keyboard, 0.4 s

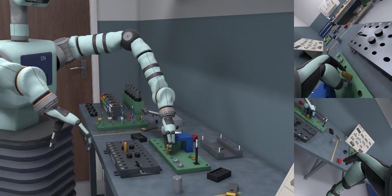R -208 315 904, 0 100 0, 100 0 -9, 81, tips 13 -10 103, 18 89 104, 3 90 105. L 78 454 1285, 0 100 0, -27 0 96, 13, tips 13 -22 104, 13 -58 105, 5 -37 62. Base. Camera 500, 0 20 98, 100 1 0

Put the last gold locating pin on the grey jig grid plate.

L> x6 thumb -1 -4 0 index 0 4 0
